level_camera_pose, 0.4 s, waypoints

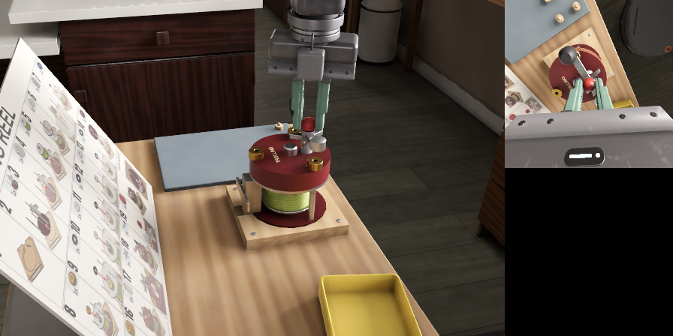R 81 356 698, 0 100 0, 98 0 -18, 19. Camera 515, 0 53 85, 100 -1 0
R520589424500600500598500482019

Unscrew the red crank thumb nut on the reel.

R520589425500600500569500572000
